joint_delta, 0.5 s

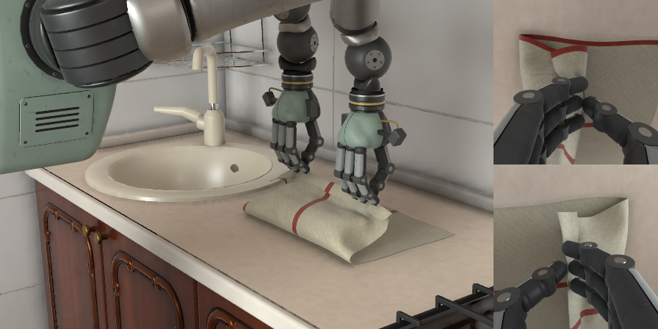R joints 106 14 -121 81 -67 20 -24, 591 -99 94, -2 -1 -100, -100 -1 2, 0, tips 0 -18 144, 23 -4 145, 0 0 146, -23 -1 145. L joints 107 15 -122 81 -66 21 -24, 599 109 100, -2 0 -100, 100 1 -2, 0, tips 0 16 143, 23 3 145, 0 0 147, -23 4 144. Torso joints 755. Base. Camera -284 -1121 519, 51 82 -27, 84 -54 -2

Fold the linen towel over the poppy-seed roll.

R468487488467521484488499t500504500i500512501m500508500r500510501 L465487488468523481490500t500499501i500489502m500492500r500488502 B500500500
